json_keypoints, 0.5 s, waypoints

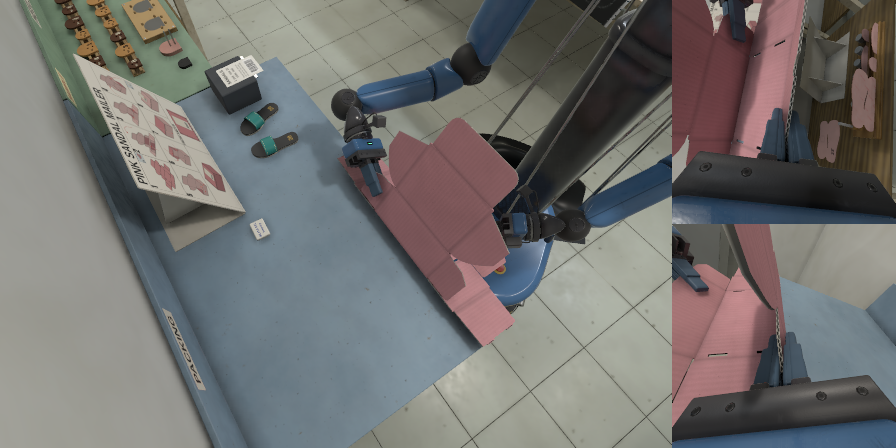R 507 -115 876, 21 93 -30, 84 -1 54, 7. L 358 65 796, 78 -58 -25, -30 0 -95, 7. Base. Camera 823 232 1657, -21 -38 -90, -84 54 -3
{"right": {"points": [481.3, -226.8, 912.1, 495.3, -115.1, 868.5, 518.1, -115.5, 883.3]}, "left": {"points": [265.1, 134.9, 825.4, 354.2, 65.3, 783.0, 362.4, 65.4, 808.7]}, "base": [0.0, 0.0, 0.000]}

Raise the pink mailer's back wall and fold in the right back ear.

{"right": {"points": [433.9, -223.2, 872.9, 478.5, -116.2, 838.9, 489.2, -116.1, 864.1]}, "left": {"points": [265.1, 134.6, 825.3, 356.6, 66.5, 786.4, 362.5, 66.5, 805.5]}, "base": [0.6, -0.2, 0.000]}
